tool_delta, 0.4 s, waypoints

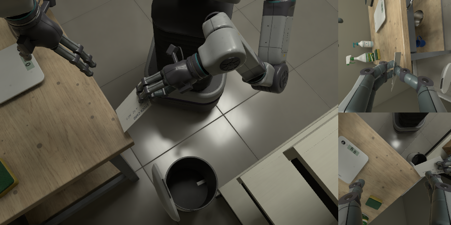R -249 536 325, 0 100 0, 98 0 -20, 126, tips 0 -75 146, 12 74 147, -12 74 147. L -68 650 291, -82 54 -21, 51 84 17, 0, tips 0 6 143, 12 -4 146, -12 -4 146. Camera 1654, 0 94 35, 100 0 0

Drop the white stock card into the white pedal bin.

R500500500500500500500 L440573471490500496500t500478487i500523487m500522486
